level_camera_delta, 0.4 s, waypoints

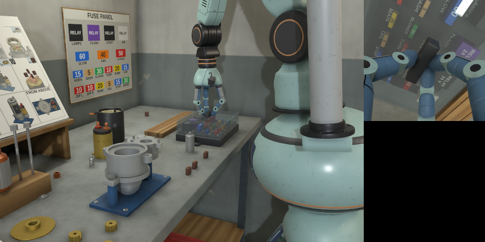R 89 250 1060, 4 100 -3, -90 5 44, 9, tips 0 -17 145, 7 8 143, -7 8 144. Base. Camera 329, 0 26 97, 100 0 0

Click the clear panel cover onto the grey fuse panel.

R498499501500500501491t500513496i492492495m510490494 B500500500
